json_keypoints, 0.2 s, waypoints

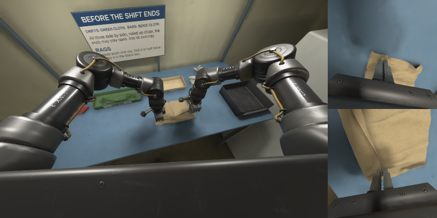R 508 -209 22, 1 0 -100, 98 19 1, 7. L 458 17 19, 0 0 -100, 98 19 0, 2. Base. Head -3 57. Camera 119 -4 670, 54 -3 -84, -5 -100 0
{"right": {"points": [506.6, -208.9, 141.5, 494.2, -211.3, 21.4, 521.1, -206.1, 21.7]}, "left": {"points": [457.5, 16.9, 139.2, 468.7, 18.9, 19.2, 446.9, 14.6, 19.2]}, "base": [0.0, 0.0, 0.000], "head": [-0.051, 1.001]}

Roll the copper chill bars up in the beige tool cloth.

{"right": {"points": [508.8, -207.5, 140.7, 493.1, -211.5, 20.6, 526.5, -205.0, 20.8]}, "left": {"points": [459.6, 17.1, 139.6, 476.2, 20.2, 19.6, 443.5, 13.8, 19.5]}, "base": [0.2, 0.0, 0.000]}
